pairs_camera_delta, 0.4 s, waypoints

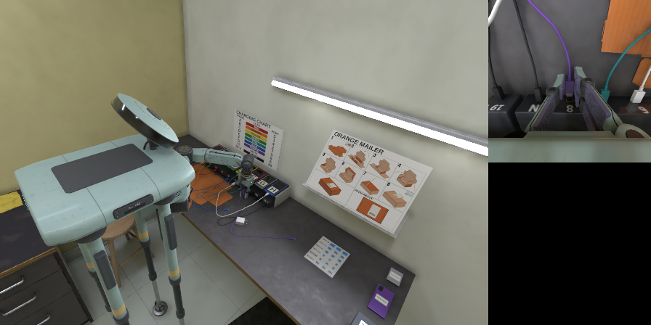R 3 200 1556, -8 83 55, -72 -42 55, 15. Base. Camera 1808, 8 -83 -55

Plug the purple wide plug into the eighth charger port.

position x=+12 y=-6 z=+11 rotation rx=+0.1 ry=-0.2 rz=+0.1 grip=-15 | base forward=+0 left=+0 turn_left=+0.0
